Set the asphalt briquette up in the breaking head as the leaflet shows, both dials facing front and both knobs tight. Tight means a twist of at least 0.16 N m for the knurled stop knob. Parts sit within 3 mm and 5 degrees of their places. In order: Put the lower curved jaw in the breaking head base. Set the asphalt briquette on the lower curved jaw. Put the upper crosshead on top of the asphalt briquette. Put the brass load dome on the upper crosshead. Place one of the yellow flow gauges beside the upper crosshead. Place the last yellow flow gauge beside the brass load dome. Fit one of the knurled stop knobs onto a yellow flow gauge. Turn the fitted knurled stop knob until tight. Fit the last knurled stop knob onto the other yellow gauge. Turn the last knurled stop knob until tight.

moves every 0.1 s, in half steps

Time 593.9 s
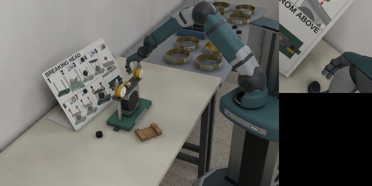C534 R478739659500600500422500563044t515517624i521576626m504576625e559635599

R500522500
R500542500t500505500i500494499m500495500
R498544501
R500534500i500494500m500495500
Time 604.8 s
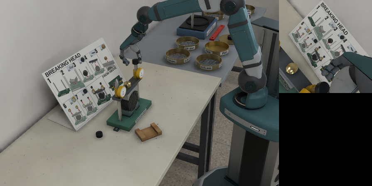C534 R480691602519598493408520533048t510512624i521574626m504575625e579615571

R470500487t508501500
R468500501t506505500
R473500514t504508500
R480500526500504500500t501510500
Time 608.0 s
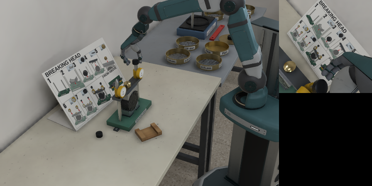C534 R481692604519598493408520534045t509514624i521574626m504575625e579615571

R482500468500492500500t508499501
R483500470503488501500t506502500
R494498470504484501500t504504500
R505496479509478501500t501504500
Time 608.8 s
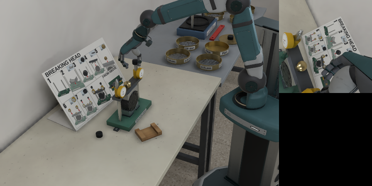C534 R481691597514598515401513505041t515519625i521574626m504575625e584613568

R513498502520472508500
R514498504520474510500
R515500505521476512500
R512498509522478514500
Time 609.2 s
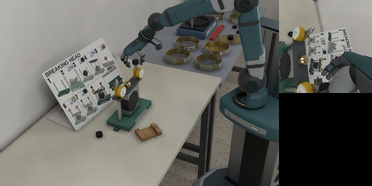C534 R483691599501595532401506487041t515519625i521574626m504575625e590612566

R508498512522480515500
R506500511519484512500
R503500509514490510500
R502500506508494506500
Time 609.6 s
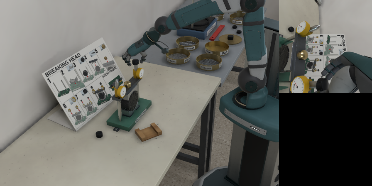C534 R484690601489589544403500477041t515519625i521574626m504575625e596611564

hold
hold
Rt500506500i500494500m500496501
hold
Rt500506500i500494500m500495500
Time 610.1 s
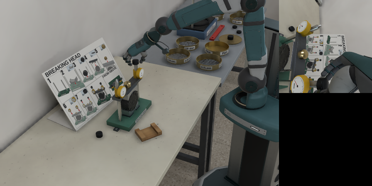C534 R484691602489589544403500476033t515523625i521570626m504572626e596611564

Rt500505500i500494500m500494500
Rt500505500i500494500m500494500
Rt500503500i500494500m500495500
Rt500500499i500499499m500494499
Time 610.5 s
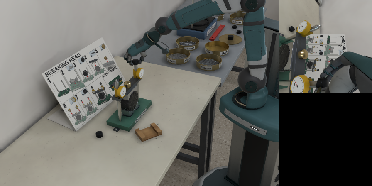C534 R484691601489589544403500476025t515525625i521565626m504565626e596611564

Rt501512496i500492497m500496498
R501500502t502524492i499485495m501494497
Rt503532488i499480493m501491496
R500498500498502501500
R499498503489510498500t502530489m500490496
R498498505482520496500
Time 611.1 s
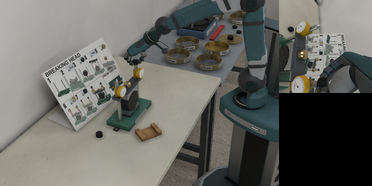C534 R484691601491591541402500479021t515528624i521564625m504565625e595611564

R498498505478526497500
R498496505476526498500
R498498505478528497500
R498498507478528499500
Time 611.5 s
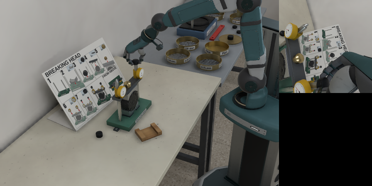C534 R484691602500597526400500499021t513528624i521563625m504565625e592611566

R498496507479528501500t506530489
R500498506480528503500
R500498506480528505500
R500498506480528505500
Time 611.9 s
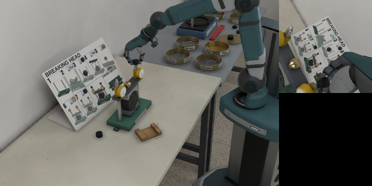C534 R484691602501599510402499520021t512528624i521562625m504565625e591611566

R501498508480530505500t509530488
R503498508480530505500
R503498508481530507500
R503498508482530509500
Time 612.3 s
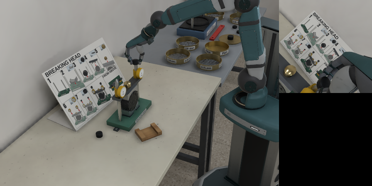C534 R483690602498600496409500541021t511528624i522562625m504565624e592611566

R505498507482530509500t511530489
R505498507482530510500
R505498507483530512500t513530489
R505498507483528512500
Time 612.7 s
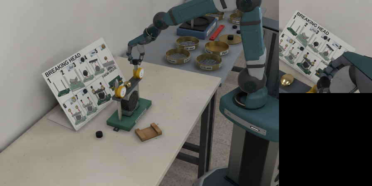C534 R484690602487598484420499559021t510529624i522562625m504566625e593611566

R506500506482528515500
R506500506482528515500t514530488
R509500507483528517500
R510500509483528519500
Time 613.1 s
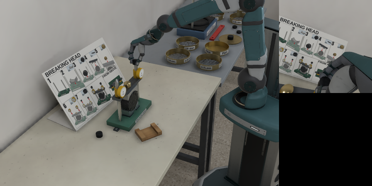C534 R483690602472593476433499574019t517531624i522561625m504567625e596611565

R512500509483526519500t507527489i498483493m501487496
R513498508485524518500t501523491
R513498508489516512500
Rt499525490m500489497
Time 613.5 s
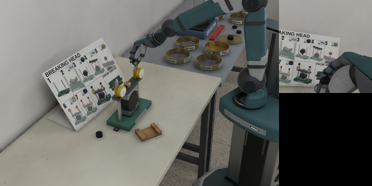C534 R483691602457586472445499583016t520533623i522560625m505567625e599610564

hold
R511498507
Rt500519493i499488495m500491498
Rt500507498i500496498m500497499
Rt500499500i500501500m500501500
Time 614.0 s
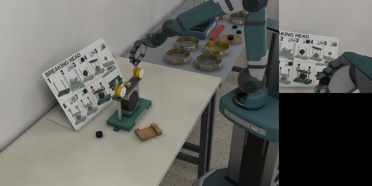C534 R483690602456586472445499584019t519531624i522561625m504567625e599610564

Rt500498500i499503500m500503500
Rt499497500i499504500m500505500
Rt496487499i499515499m500513500
Rt495486499i499516499m500508500
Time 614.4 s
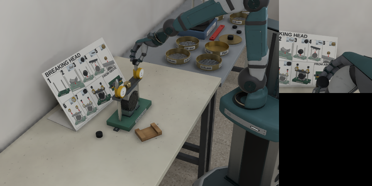C534 R484690603456585472446500584038t518521624i521572625m504576625e599610564

Rt495489499i499512499m500504500
R499500498t498497500i500502500
Rt499501501
Rt500502501
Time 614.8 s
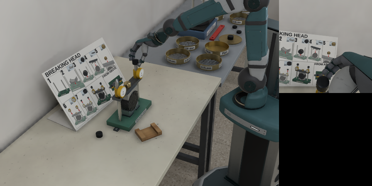C534 R484690603456586472446500584048t515515624i521578625m504578625e599610564

hold
R500496500
R501476502
R501454502
